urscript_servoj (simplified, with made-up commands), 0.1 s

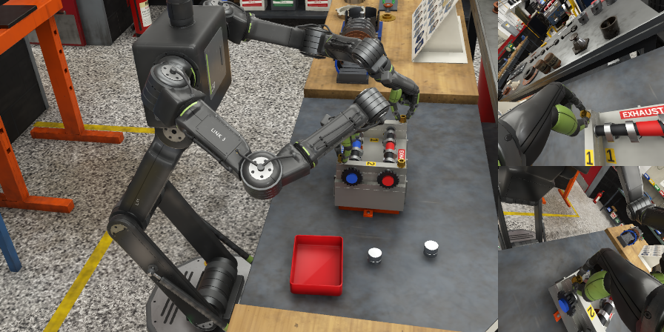R joints 61 29 -50 85 99 -100 -71, 450 -108 171, -1 0 -100, -54 84 0, 4, tips 16 34 124, 16 61 126, 6 45 63, -10 43 56, -22 41 51. L joints 68 21 -63 87 31 -96 72, 598 109 172, 1 -1 -100, -93 -36 0, 5, tips 15 -33 124, 16 -60 125, 7 -45 63, -10 -43 56, -22 -42 51. Torso joints 463. Base. Camera 559 -1371 1026, -23 79 -57, 97 22 -7
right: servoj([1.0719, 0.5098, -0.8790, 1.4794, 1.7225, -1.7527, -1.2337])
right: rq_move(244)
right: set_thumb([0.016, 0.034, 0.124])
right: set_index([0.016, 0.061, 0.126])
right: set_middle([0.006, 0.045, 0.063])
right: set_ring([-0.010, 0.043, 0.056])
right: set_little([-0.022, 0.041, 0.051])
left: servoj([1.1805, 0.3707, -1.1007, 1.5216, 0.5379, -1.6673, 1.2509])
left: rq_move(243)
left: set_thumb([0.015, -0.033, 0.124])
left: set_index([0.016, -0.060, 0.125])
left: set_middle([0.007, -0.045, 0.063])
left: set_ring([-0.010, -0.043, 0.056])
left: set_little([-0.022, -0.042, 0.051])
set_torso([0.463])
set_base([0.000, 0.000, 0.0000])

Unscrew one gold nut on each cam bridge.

right: servoj([1.1358, 0.5379, -0.9821, 1.4702, 1.7892, -1.7093, -1.2694])
right: rq_move(240)
right: set_thumb([0.016, 0.032, 0.124])
right: set_index([0.015, 0.063, 0.126])
right: set_middle([0.007, 0.045, 0.064])
right: set_ring([-0.010, 0.043, 0.057])
left: servoj([1.1874, 0.3517, -1.1069, 1.5065, 0.5236, -1.7010, 1.2830])
left: rq_move(238)
left: set_thumb([0.015, -0.032, 0.124])
left: set_index([0.015, -0.064, 0.125])
left: set_middle([0.006, -0.045, 0.063])
left: set_ring([-0.011, -0.043, 0.056])
left: set_little([-0.021, -0.041, 0.051])
set_torso([0.462])
set_base([0.000, 0.000, -0.0007])
